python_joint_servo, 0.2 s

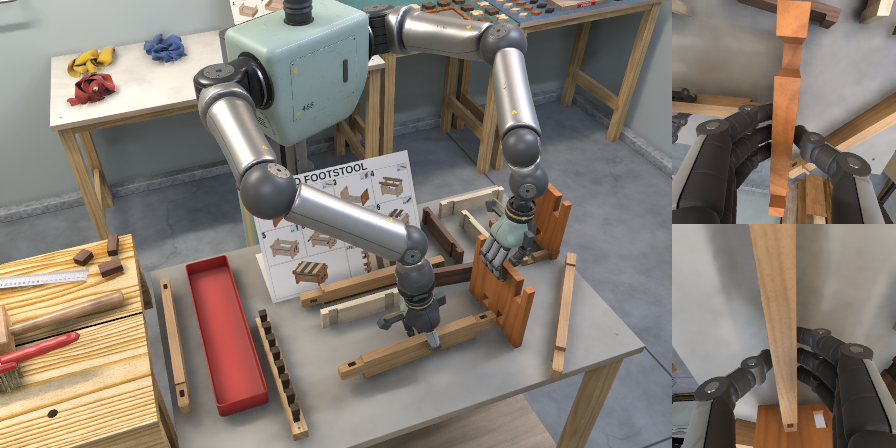R joints 90 26 -119 81 -51 9 -13, 591 -124 909, 3 20 -98, -94 33 4, 16, tips 0 -17 144, 23 17 147, 0 17 146, -23 17 146. L joints 101 11 -119 68 -65 23 39, 631 81 1019, -2 -8 -100, 34 94 -8, 12, tips 0 15 144, 23 -14 146, 0 -14 145, -23 -14 146. Torso joints 845. Base. Camera 1126 -832 1995, -58 49 -65, 67 74 -3
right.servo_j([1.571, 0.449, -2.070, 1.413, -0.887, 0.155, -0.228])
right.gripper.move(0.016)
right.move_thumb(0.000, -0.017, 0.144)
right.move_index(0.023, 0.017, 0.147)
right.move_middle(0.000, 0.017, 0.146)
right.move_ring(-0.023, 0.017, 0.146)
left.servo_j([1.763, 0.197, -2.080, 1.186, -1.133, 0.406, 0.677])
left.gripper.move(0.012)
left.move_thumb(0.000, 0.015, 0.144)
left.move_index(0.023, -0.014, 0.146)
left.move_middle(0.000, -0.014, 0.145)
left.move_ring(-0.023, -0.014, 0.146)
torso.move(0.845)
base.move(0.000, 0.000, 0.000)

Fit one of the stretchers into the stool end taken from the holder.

right.servo_j([1.555, 0.414, -2.067, 1.368, -0.889, 0.171, -0.229])
right.gripper.move(0.002)
right.move_thumb(0.000, 0.005, 0.133)
right.move_index(0.023, 0.003, 0.141)
right.move_middle(0.000, 0.003, 0.141)
right.move_ring(-0.023, 0.003, 0.141)
left.servo_j([1.756, 0.195, -2.082, 1.182, -1.129, 0.405, 0.676])
left.gripper.move(0.000)
left.move_thumb(0.000, -0.009, 0.132)
left.move_index(0.023, -0.001, 0.140)
left.move_middle(0.000, 0.002, 0.139)
left.move_ring(-0.023, 0.001, 0.139)
